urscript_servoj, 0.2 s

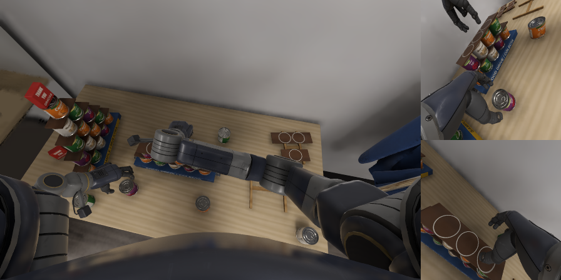R joints -16 33 -61 83 -7 -92 77, 402 116 193, 0 0 -100, 100 -6 0, 69, tips 15 4 125, 23 88 126, 6 88 125, -10 40 64, -21 39 58. L joints 107 70 -139 92 115 -27 -86, 273 342 94, 0 0 -100, -69 73 0, 68, tips 15 -5 124, 23 -88 125, 6 -88 125, -10 -41 66, -22 -39 60. Torso joints 691. Base. Head 0 63. Camera 95 3 812, 45 0 -89, 0 -100 0
servoj([-0.2851, 0.5796, -1.0616, 1.4483, -0.1289, -1.6068, 1.3483]) # right
rq_move(73) # right
set_thumb([0.015, 0.004, 0.125]) # right
set_index([0.023, 0.088, 0.126]) # right
set_middle([0.006, 0.088, 0.125]) # right
set_ring([-0.010, 0.040, 0.064]) # right
set_little([-0.021, 0.039, 0.058]) # right
servoj([1.8590, 1.2209, -2.4229, 1.6136, 2.0084, -0.4726, -1.4961]) # left
rq_move(74) # left
set_thumb([0.015, -0.005, 0.124]) # left
set_index([0.023, -0.088, 0.125]) # left
set_middle([0.006, -0.088, 0.125]) # left
set_ring([-0.010, -0.041, 0.066]) # left
set_little([-0.022, -0.039, 0.060]) # left
set_torso([0.691])
set_base([0.000, 0.000, 0.0000])
set_head([-0.0016, 1.1002])

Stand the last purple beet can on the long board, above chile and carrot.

servoj([-0.0690, 0.5186, -1.1465, 1.5394, -0.1135, -1.4673, 1.1270]) # right
rq_move(74) # right
set_thumb([0.015, 0.005, 0.125]) # right
set_index([0.023, 0.089, 0.126]) # right
set_ring([-0.010, 0.040, 0.065]) # right
servoj([1.8579, 1.2073, -2.4374, 1.6027, 2.0124, -0.4602, -1.5109]) # left
set_middle([0.006, -0.089, 0.125]) # left
set_little([-0.021, -0.039, 0.059]) # left
set_base([0.000, 0.000, -0.0001])
